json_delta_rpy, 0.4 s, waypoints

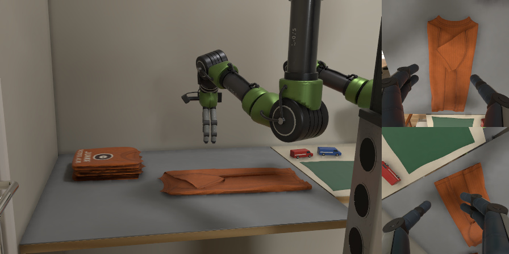R 526 93 977, 0 1 -100, -98 20 0, 55, tips 0 -36 145, 12 36 146, -12 36 147. L 404 395 983, -1 -1 -100, 100 7 -1, 99, tips 0 57 146, 12 -58 147, -12 -60 147. Base. Camera -813 463 1307, 97 -1 -24, -1 -100 2

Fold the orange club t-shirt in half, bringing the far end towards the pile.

{"right": {"position": {"x": 8.7, "y": 0.5, "z": -10.0}, "rotation": {"roll": 1.3, "pitch": -2.5, "yaw": -18.4}, "grip": 0.41, "thumb": {"thumb_x": 0.0, "thumb_y": 2.4, "thumb_z": 0.2}, "index": {"index_x": 0.0, "index_y": -0.4, "index_z": 0.0}, "middle": {"middle_x": 0.0, "middle_y": -0.4, "middle_z": 0.0}}, "left": {"position": {"x": -1.0, "y": -15.5, "z": -6.7}, "rotation": {"roll": 0.5, "pitch": -0.9, "yaw": -3.9}, "grip": 0.77, "thumb": {"thumb_x": 0.0, "thumb_y": -2.3, "thumb_z": 0.5}, "index": {"index_x": 0.0, "index_y": 2.0, "index_z": 0.0}, "middle": {"middle_x": 0.0, "middle_y": 0.4, "middle_z": -0.9}}, "base": {"forward": -0.2, "left": 0.0, "turn_left": 0.0}}
